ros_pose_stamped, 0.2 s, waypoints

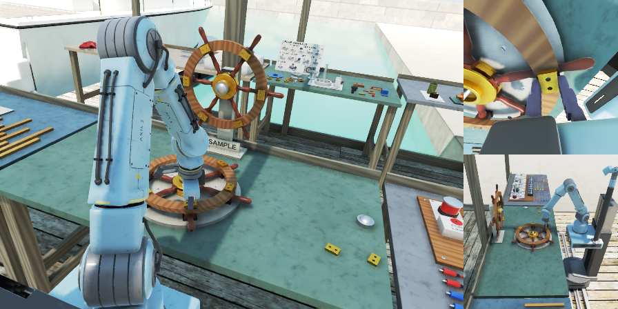R 437 49 74, 0 -1 -100, -86 -51 0, 25. Base. Camera -251 -288 651, 84 26 -48, 34 -94 8
pose: {position: {x: 0.4368, y: 0.0490, z: 0.0736}, orientation: {x: 0.868, y: -0.496, z: 0.003, w: 0.003}}
gripper: {position: 0.0246}
base: {forward: 0.0000, left: 0.0000, turn_left: 0.000}

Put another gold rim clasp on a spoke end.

pose: {position: {x: 0.4368, y: 0.0490, z: 0.0726}, orientation: {x: 0.868, y: -0.496, z: 0.003, w: 0.003}}
gripper: {position: 0.0369}
base: {forward: 0.0000, left: -0.0001, turn_left: 0.000}
